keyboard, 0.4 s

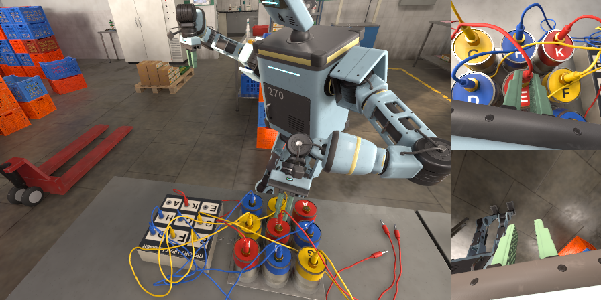R -168 272 1102, 0 100 0, -57 0 82, 26. L 139 530 408, -29 77 -57, -90 -1 44, 12. Base. Camera 710, -3 58 81, 100 4 0

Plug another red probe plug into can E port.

L> a1 f7 x12
